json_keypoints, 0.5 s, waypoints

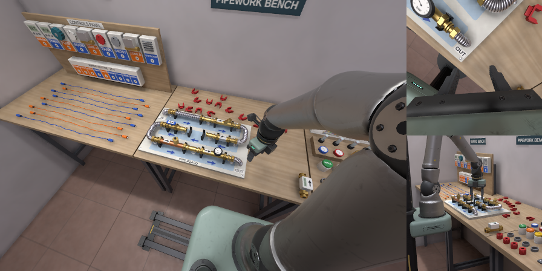R 360 46 153, 0 1 -100, 76 -65 0, 59. Base. Camera 3 170 708, 57 16 -81, 27 -96 0
{"arm": {"points": [360.4, 45.2, 273.3, 330.2, 71.6, 153.4, 390.7, 20.2, 153.1]}, "base": [0.0, 0.0, 0.000]}

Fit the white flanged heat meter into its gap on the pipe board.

{"arm": {"points": [350.3, -123.8, 244.5, 337.7, -86.3, 124.5, 363.8, -161.2, 124.6]}}
